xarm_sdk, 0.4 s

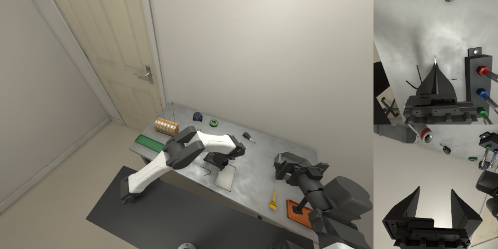R 356 -292 202, 94 17 -29, -20 98 -8, 75. L 364 34 13, 4 26 -96, 99 -16 0, 1. Camera 27 26 703, 61 22 -76, 34 -94 0
right.set_servo_cartesian([356.0, -291.7, 201.9, -165.4, 72.6, -154.4])
right.set_gripper_position(850)
left.set_servo_cartesian([363.9, 34.0, 13.4, 180.0, -15.4, 80.5])
left.set_gripper_position(12)

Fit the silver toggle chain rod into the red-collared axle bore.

left.set_servo_cartesian([362.7, 35.7, 16.1, 180.5, -15.9, 80.4])
left.set_gripper_position(0)
